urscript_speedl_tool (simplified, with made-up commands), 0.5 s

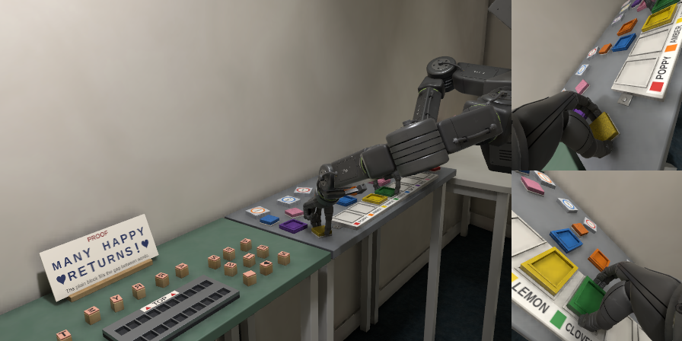R 402 526 1469, 0 100 1, -75 0 66, 53, tips 13 7 105, 20 73 105, 5 73 105, -8 36 47, -18 35 43. L 156 536 1206, 0 100 0, 37 0 -93, 41, tips 13 -13 104, 20 -67 106, 6 -66 105, -8 -34 56, -18 -33 51. Base. Camera 555, -1 29 96, 100 5 0

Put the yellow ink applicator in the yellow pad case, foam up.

right: speedl(in_tool([0.001, 0.001, 0.003, 0.00, 0.00, 0.00]), a=5)
right: rq_move(134)
right: set_thumb([0.000, 0.000, 0.000])
right: set_index([0.000, 0.000, 0.000])
right: set_middle([0.000, 0.000, 0.000])
right: set_ring([0.000, 0.000, 0.000])
right: set_little([0.000, 0.000, 0.000])
left: speedl(in_tool([-0.001, 0.000, 0.001, 0.00, 0.00, 0.00]), a=5)
left: rq_move(181)
left: set_thumb([0.002, -0.024, -0.005])
left: set_index([-0.002, 0.012, -0.002])
left: set_middle([-0.001, 0.010, -0.004])
left: set_ring([0.000, 0.002, -0.004])
left: set_little([-0.001, 0.000, -0.004])
set_base([0.000, 0.000, 0.000])
